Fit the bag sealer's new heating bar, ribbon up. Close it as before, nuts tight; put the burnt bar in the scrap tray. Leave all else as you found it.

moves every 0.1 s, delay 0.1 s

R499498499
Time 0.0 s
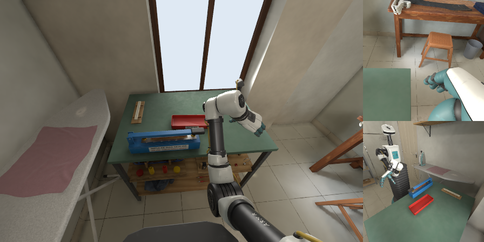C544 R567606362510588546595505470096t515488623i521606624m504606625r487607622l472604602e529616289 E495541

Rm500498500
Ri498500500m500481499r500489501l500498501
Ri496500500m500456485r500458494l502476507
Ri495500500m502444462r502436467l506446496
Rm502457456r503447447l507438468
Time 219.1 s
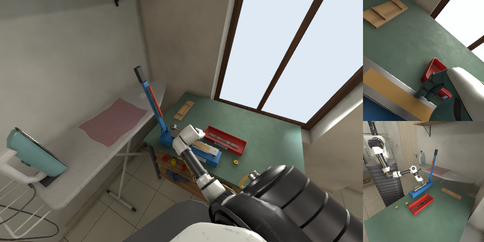C546 R513669373499600499547501588042t516517625i524575626m507574625r490543555l478542551e533631278 E467546

hold
hold
hold
hold
R500498499
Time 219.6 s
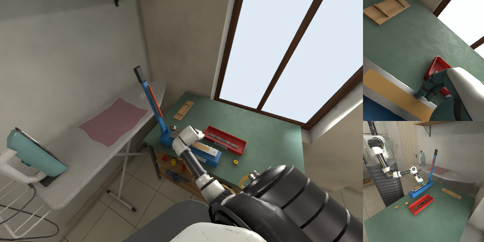C546 R512670373498600499547502588042t515517624i524575626m507575625r490543555l478542551e533631278 E467546

hold
hold
R500498499
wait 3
R499498499500500499500
R500499499501500498500
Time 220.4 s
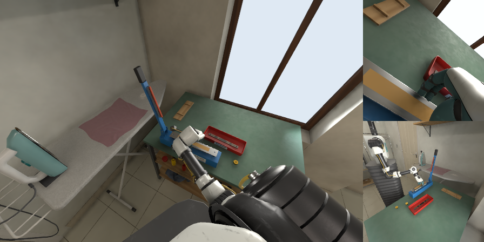C546 R512670373498600499547502588042t515517624i524575626m507575625r490543555l478542551e533631278 E467546

R499501499501500498500
R500503499501500498500
R499503499
R499503499
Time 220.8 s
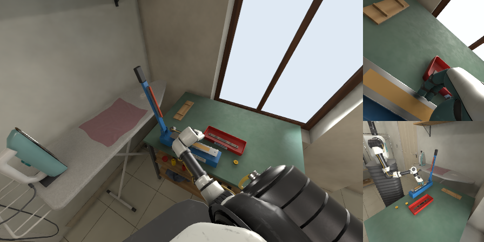C546 R512671373500600500547500588042t515517624i524575626m507575625r490543555l478542551e532631277 E467546

R499503499
R500503499
R500503499
R499502499
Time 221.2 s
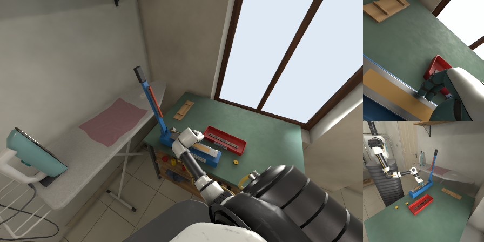C546 R512673373501600500547500588042t515517624i524575626m507575625r490543555l478542551e532631277 E467546

R499502499
R499503499
hold
hold
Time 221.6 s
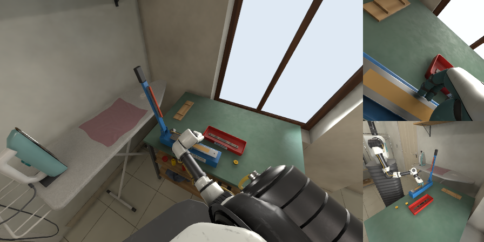C546 R512674373501600500547500588042t515517624i524575626m507575625r490543555l478542551e532631277 E467546

R499499500
Rt502521496
hold
hold
R500498499
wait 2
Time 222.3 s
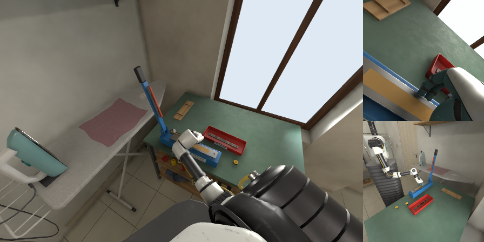C546 R512675373501600500547500588042t515517625i524574626m507575625r490543555l478542551e532631277 E467546

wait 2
Rt501513498i499493499m500494499
Rt500502500i500499500m500499500
Rt500498500i500502500m500502500
Rt500496500i500504500m500504500
R499499500t500495500i500507500m500506500r500499501l500499501
Rr500499502
Rt500499500i500503500r500498506l501498505
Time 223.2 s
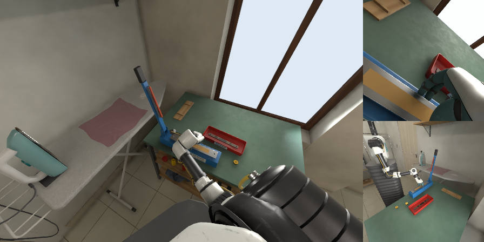C546 R513675373501600500547500588050t515513625i524579626m507579626r490543556l478541551e532631277 E467546

Rr500499504l501499504
Rr500498507
Rr500499505l501499503
R499495499r500499505
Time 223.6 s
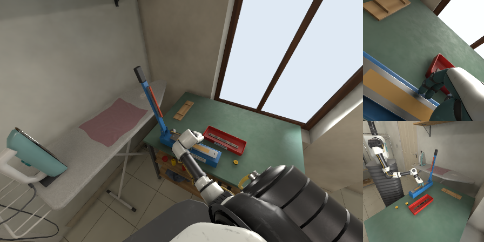C546 R512675373501600500547500588055t515512625i524582626m507581626r490541561l479540555e532631277 E467546

R499489499r500500502l500499503
R501484501501498500500r500500501
R505485506502494500500
R509489513503487500500l500501501
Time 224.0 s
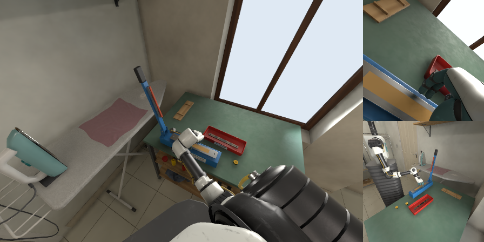C546 R513672373501600500546499589055t515512625i524582626m507581626r490540566l479538558e532631277 E467546

R515493520505480500500
R519495524507474499500
R522496524509472498500
R522496524510471497500
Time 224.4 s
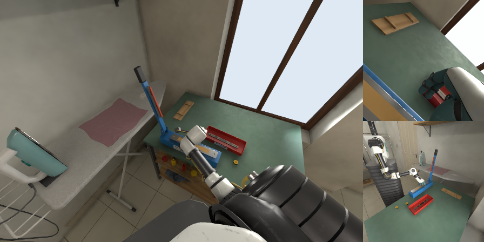C546 R518669380500600506524494597055t515512625i524582626m507581626r490540566l478539559e544630280 E467546

R523497522511470496500
R525498521511470495500
R527499519510471493500
R529499518510471492500
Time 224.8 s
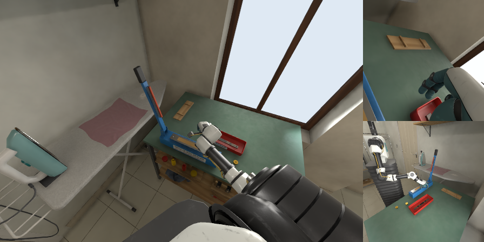C546 R526669390500598520485481597055t515512625i524582626m507581626r490540566l478539559e562623283 E467546

R531500515509471490500
R534501512508472489500
R535502507506473488500
R536504501504475488500
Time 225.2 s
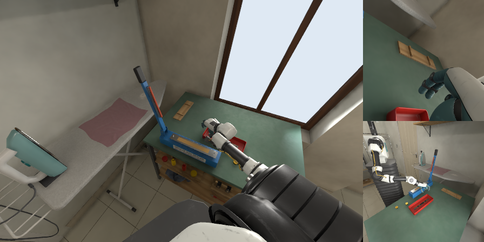C546 R538669397502595532448474581055t515512625i524582626m507581626r490540566l478539559e576614288 E467546

R536505494502475488500
R535506487500476488500
R535506479497476488500
R534507471494476488500
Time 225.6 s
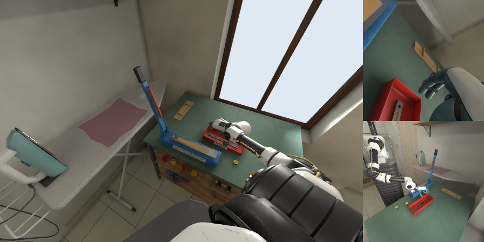C546 R552671396506593537421482559055t515512625i524582626m507581626r490540566l478539559e587601293 E467546

R533508464491475490500
R530509456487475492500
R528510451483477495500
R525510446481479499500
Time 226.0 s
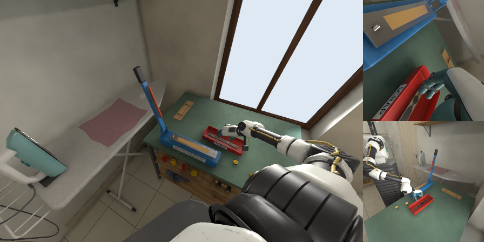C546 R566675383508595530405498532055t515512625i524582626m507581626r490540566l478539559e595585297 E467546

R522511445480481502500
R518511446482485504500
R513511452486489504500
R509510463490493503500
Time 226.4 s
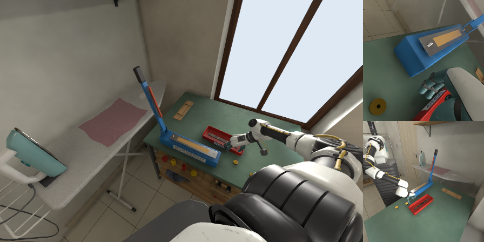C546 R575680363503600509400503507055t515512625i524582626m507581626r490540566l478539559e597581298 E467546

R504507476494495502500
R501503488
R499500495
hold
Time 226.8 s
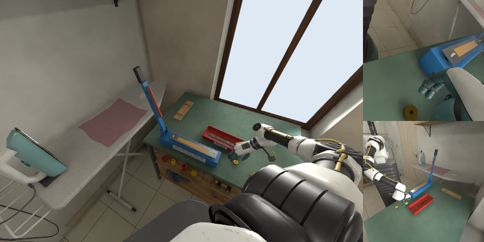C546 R577684352500600500400500499055t515512625i524582626m507581626r490540566l478539559e597583296 E467546

hold
hold
hold
R498498500
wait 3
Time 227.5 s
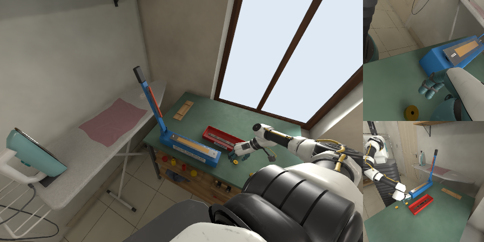C546 R577684352500600499400500499055t515512625i524582626m507581626r490540566l478539559e597583296 E467546

R499502500t500505500i500495500m500494500
R499507500
R499512500501501500500i500495500m500494500
R498513499t500504500i500495500m500496500
R499512499t500504500
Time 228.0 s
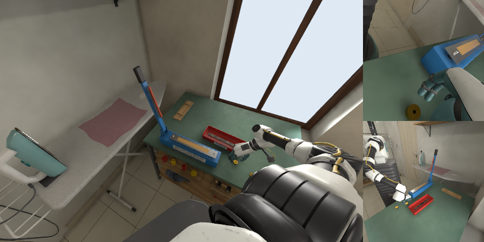C546 R577687352499600500400499500045t515516625i524577626m507576626r490540566l478539559e595587295 E467546

R499511499500500499500m500498499
Rt501509498i499495499m499495498r500500498l501500498
R498502500t500501500i500499500m499500500r500500501l501500500
Ri500501500r500500501
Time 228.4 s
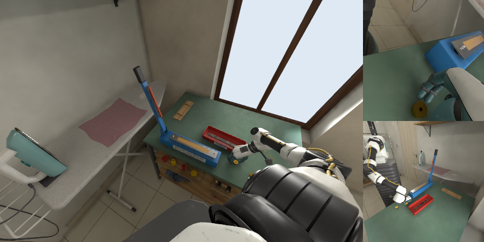C546 R577691352500600500400500500036t515521624i524573626m506572625r490540566l478539559e592593294 E467546

Ri500502500m500503501r500500501
hold
R499497499t500506500i500495500m501495500
hold
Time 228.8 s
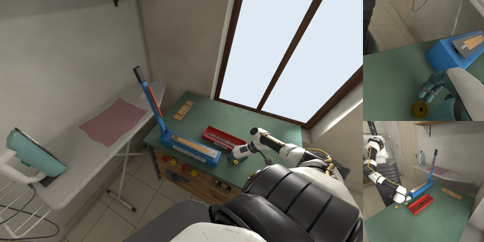C546 R577692352500600500400500500037t515520625i523573625m506574625r490540566l479539559e592593294 E467546

R500497499500499500500t500506500m500495500
Rt500505500i500495500m500495500
R499498499t500505500i500495500m500495500
Rt500505500i500495500m500495500
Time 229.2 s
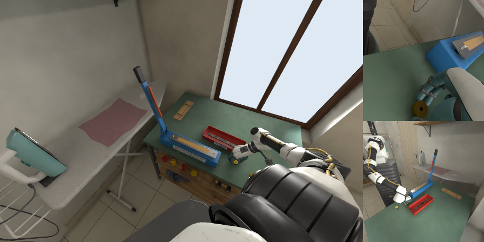C546 R577691352500600500400500499024t515528625i524567626m506567626r490540566l479539559e592593295 E467546

Rt500500499i500499500
Rt500506498i499497499m500497499r500500499
Rt501513496i499494498m500495497r500500497l500500498
Rt502518495i499492498m499494497
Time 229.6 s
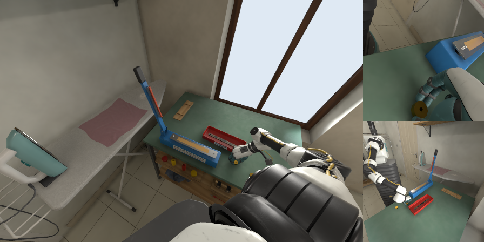C546 R577691352500600500400500499021t515528624i524565626m507564626r490540566l479539559e592593294 E467546

Rm499494497r500500497l500500497
Ri499492498r500500497
Rt501515496m500493498r500500497l501501498
Rr500500497l501501498
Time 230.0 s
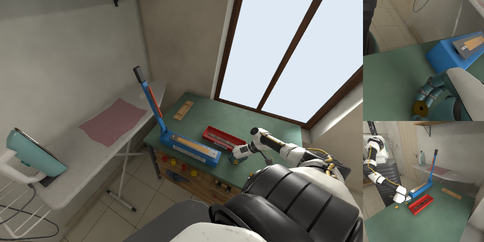C546 R577691352500600500400500499019t515530624i524565626m506564625r490540562l479539556e592593294 E467546

hold
Rr500500497l500500498
hold
Rr500501498l500500498
hold
R499496500
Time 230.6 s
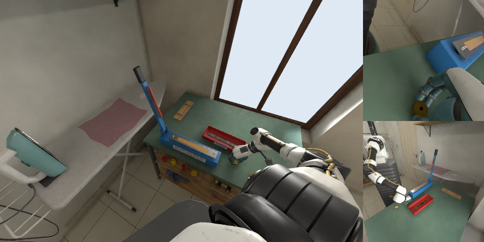C546 R577691352500600500400500499019t515530624i524565626m506564625r491540558l479540553e592593294 E467546

R499490500m500493497r499501499l500501499
R497481501
R491470508502499499500
R482461516504498498500r500501499l500501499
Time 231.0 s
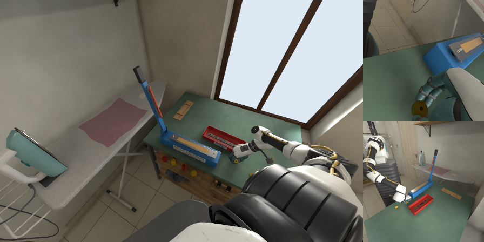C546 R577687352500600500400500499019t515530624i524565626m506564625r490541557l478541552e594589295 E467546

R470460524506497497500
R462464529508497497500
R456470531509496498500
R453473532509496499500
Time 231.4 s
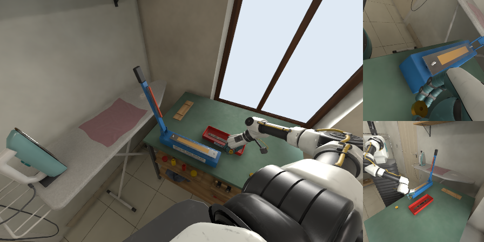C546 R566674362504600509400504496019t515530624i524565626m506564625r490542556l478542551e598576300 E467546

R450476530508495500500
R449478528507495500500
R447481526506495501500
R446483525504495501500
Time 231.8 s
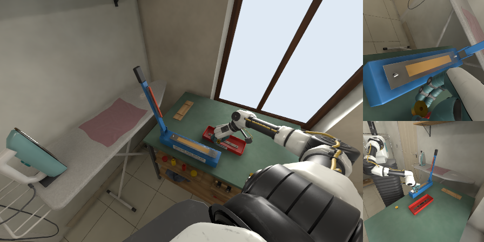C546 R547665374503598519401505489019t515530624i524565626m506564625r490542556l478542551e594583301 E467546

R444485523502494502500
R443486522500494502500
R442488519497495502500
R441489517495495501500
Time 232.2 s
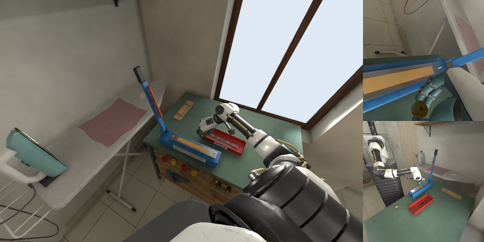C546 R527660383499598521402503482019t515530624i524565626m506564625r490542556l478542551e578601305 E467546

R439491514494495500500
R438493512493495500500
R438497509492495499500
R439501506491496499500
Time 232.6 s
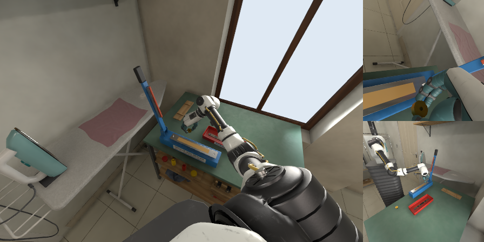C546 R504658388497599512403500476019t515530624i524565626m506564625r490542556l478542551e551611314 E467546

R443509502492496498500
R453516499494497498500
R469520497496498498500
R484519498
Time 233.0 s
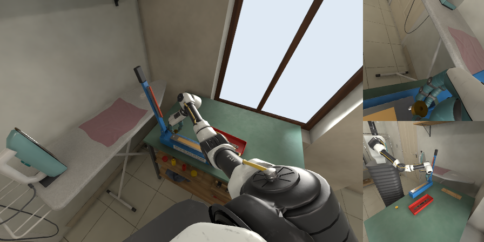C546 R484663389499600501404500471019t515530624i524565626m506564625r490542556l478542551e526607321 E467546

R495512498
hold
hold
Rt502515496i498491497r500501500
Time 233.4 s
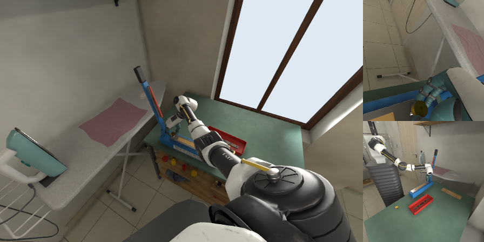C546 R481667388500600500404500471019t515530624i524565626m506564625r490542556l478542551e520605323 E467546

hold
hold
hold
R501498498
hold
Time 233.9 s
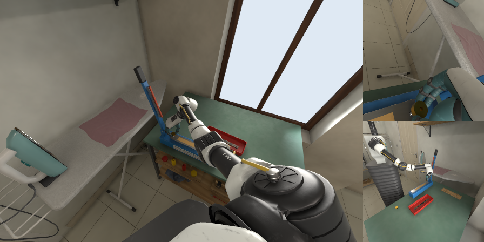C546 R481667388500600500404500471019t515529624i523564625m506564625r490543556l478542551e520605323 E467546

hold
hold
hold
R500500499
R500502499500499500500
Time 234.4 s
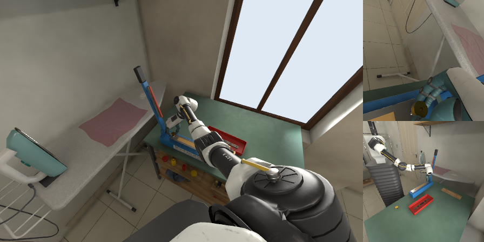C546 R482667388500600500404500471019t515529624i523564625m506564625r490543556l478542551e520605322 E467546

R500503499
R500503499
R500503499
R500503498
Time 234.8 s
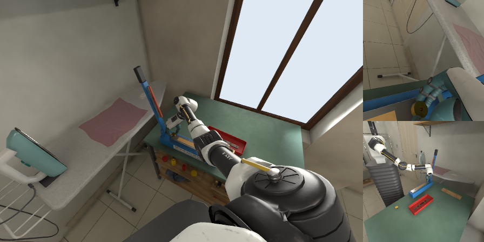C546 R482669389500600500405500470019t515529624i523564625m506563625r490543556l478542551e520604323 E467546

R500503498
R500502498
hold
R500499499
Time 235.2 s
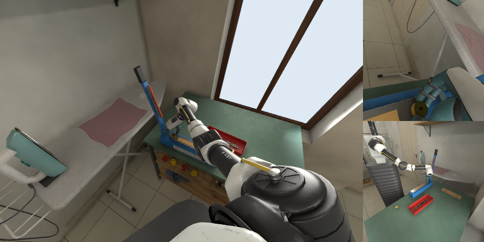C546 R482671388500600500405500470019t515529624i523564625m506564625r490543556l478542551e519603324 E467546

hold
hold
hold
Rt502516495i499491497m500494498
R500499499500502500500
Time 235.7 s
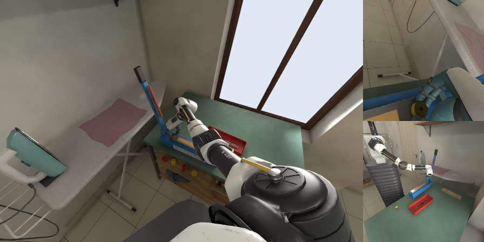C546 R482671389500600500405500470019t515530624i523564625m506563625r490543556l478542551e519603324 E467546

R500499499500507500500
R500499498500515500500
R500499498500528500500
R500499498500538500500
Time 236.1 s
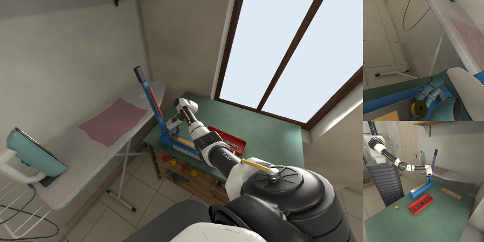C546 R482671389500600500402500478019t515530624i524565625m507564625r490543556l478542551e521606322 E467546

R500499498500545500500
R500499498500547500500
R499499498501548500500
R499499499501549500500
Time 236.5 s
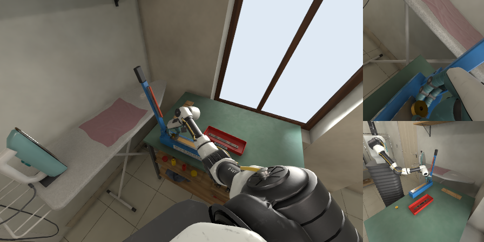C546 R482671389500600499405500531019t515530624i524565625m507564625r490543556l478542551e529618309 E467546

R499499499501549500500
R500499499500548500500
R500499499500548500500
R499499499500549499500
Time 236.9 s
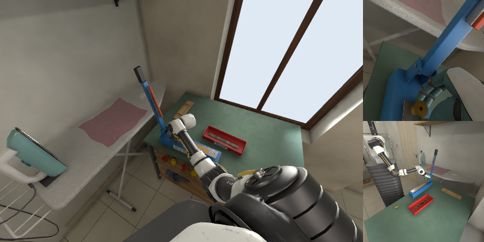C546 R482671389500600500441500581019t515530624i524565625m507564625r490543556l478542551e525625296 E467546

R499499499501548499500
R500499500501548499500
R500499500500548499500
R500499500500548499500
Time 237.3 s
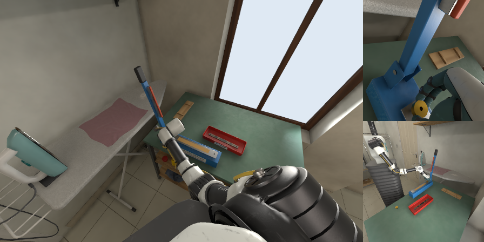C546 R482671389499600500501500600019t515530624i524564625m507564625r490543556l478542551e514626291 E467546

R500499500500543499500
R500498500501537500500
R500498499501524500500
hold
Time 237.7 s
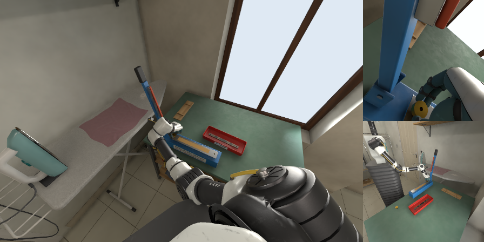C546 R482671389500600500554500584019t515529624i523564625m507563625r490543556l478542551e503621295 E467546

hold
hold
R500498499500498500500t501510498i499495499m500497499
R500498499500495500500t500501500i500499500m500499500
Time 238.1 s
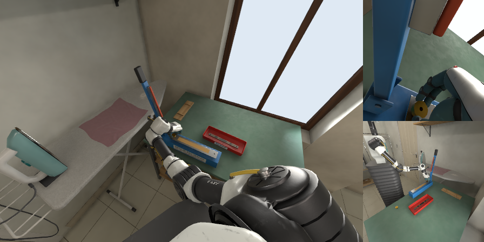C546 R482671389500600501562500578019t515529624i523564625m507563625r490543556l478542551e502620296 E467546

R500498499500488500500t500498500i500502500m500502500
R500498499500479500500t500496500i500504500m500504500
R500498499500465500500i500504500m500505500
R500498498500453500500t500497500
